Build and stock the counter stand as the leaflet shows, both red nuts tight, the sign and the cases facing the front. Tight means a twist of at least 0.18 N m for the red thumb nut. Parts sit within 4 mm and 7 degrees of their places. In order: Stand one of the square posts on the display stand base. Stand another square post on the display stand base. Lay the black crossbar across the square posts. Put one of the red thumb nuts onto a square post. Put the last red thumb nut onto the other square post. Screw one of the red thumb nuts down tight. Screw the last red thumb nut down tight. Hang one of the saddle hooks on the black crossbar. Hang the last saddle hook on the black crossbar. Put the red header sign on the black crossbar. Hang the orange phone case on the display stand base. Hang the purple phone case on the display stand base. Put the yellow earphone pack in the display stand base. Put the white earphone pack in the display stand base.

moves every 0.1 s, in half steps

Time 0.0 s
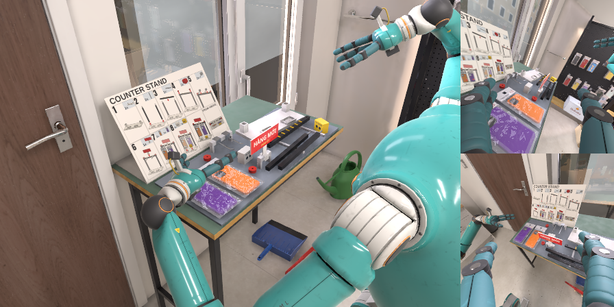C533 R569581481414550507517515597126t500425646i512574647m488574647e672590515 L477631439536507593589467468126t500575645i512426647m488426647e494660330

hold
R502492498 L500492500
R503476496502500502500e500482500 L500474500502500502500e502480502
R505458497e505464497 L500454498e505462505
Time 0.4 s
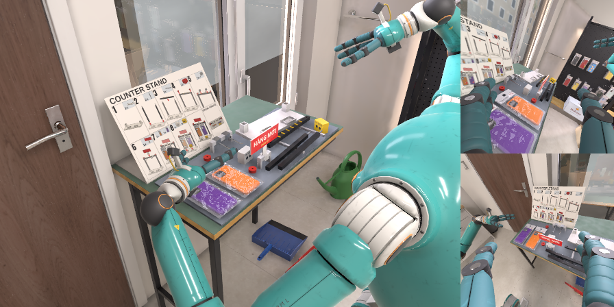C533 R569577480413549508517514598126t500425646i512574647m488574647e671588515 L477626439536507593589468467126t500575645i512426647m488426647e493659331

R505446497e509448491 L502442498502500502500e505450505
R502446498500500500500e510446489 L502444500e503448505
R502450498e514448488 L500450500e506450503
R500460500e518452484 L500460500e512454502
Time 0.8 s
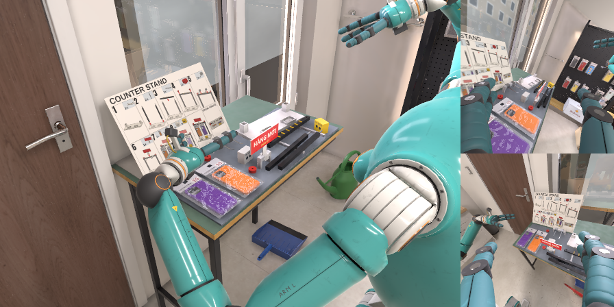C533 R570566480413548508516514598126t500425646i512574647m488574647e674577512 L477614439536507593589469467126t500575645i512426647m488426647e494647332

R498466502e521450483 L500466500e514454502
R497474504e523450481 L498478500e518456503
R493494505498500498500e520464485 L498502502496500497500e520470501
R493506507e509484493 L498514502e512490500
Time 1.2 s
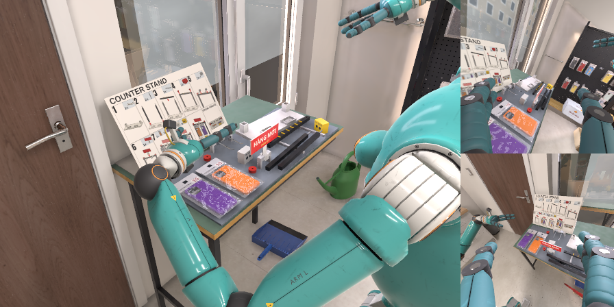C533 R569562481413549507516514598126t500425646i512574647m488574647e679567508 L477611439537507593589468467126t500575645i512426647m488426647e498638332

R495508505498500498500e496500501 L498512502498500498500
Re495504503
hold
Rt500501500i500499500m500499500 L502494498
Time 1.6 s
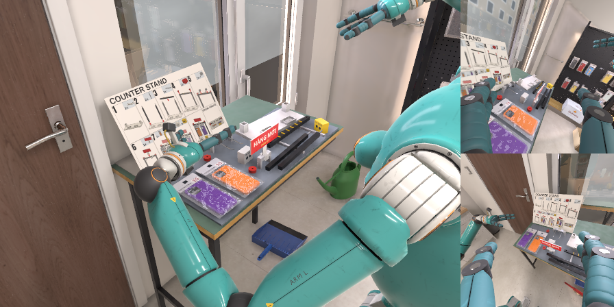C533 R569563481414550507517515598126t500425646i512574647m488574647e678567508 L477612439537507593589467467126t500575645i512426647m488426647e498639332

R506500503498506500500t500509500i500491500m500491500
R510506514492512497500t500512500i500488500m500488500
R515512524489518492500t500511500i500489500m500489500
R520516531485526490500t500508499i500490499m500490499
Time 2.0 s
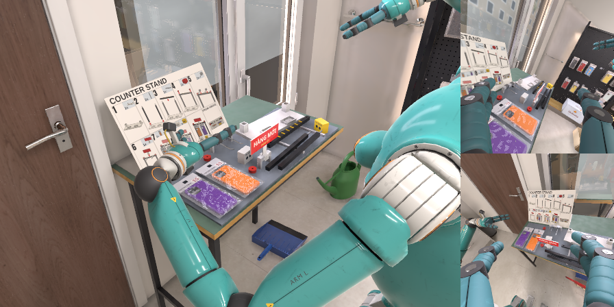C533 R571565485417554513527520594107t500437646i512561647m488561647e678568509 L477612439537507593589467467126t500575645i512426647m488426647e498639332

R523520534484530488500t500507500i500489500m500489500
R523522536484530488500t500506500i500489500m500489500
R523522538483530489500t500506500i500488500m500488500
R525522538481532489500t500507500i500489500m500489500
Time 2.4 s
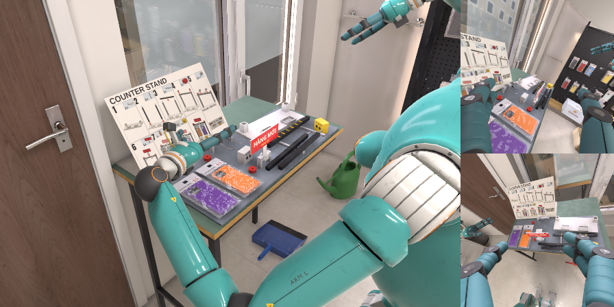C533 R576569492425562522547527584089t500444646i512550647m488550647e679569509 L477612439537507593589467467126t500575645i512426647m488426647e498639332

R525526538482532487500t500508500i500489500m500489500
R524530540484530488500t500508500i500488500m500488500
R526536540483530489500t500508500i500488500m500488500
R526542540483532489500t500509500i500488500m500488500
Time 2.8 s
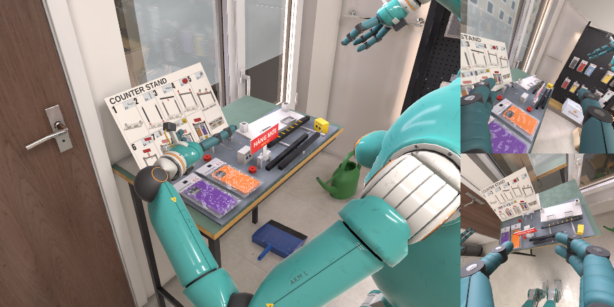C533 R582578502438573529569534564064t500454646i512535647m488535647e679571509 L477612439537507593589467467126t500575645i512426647m488426647e498639332

R528548543483532489500t500509500i500488500m500488500
R530552541483532489500t500509500i500488500m500488500
R530560543483532489500t500512500i500488500m500488500
R530564545485532490500t500512500i500494500m500494500
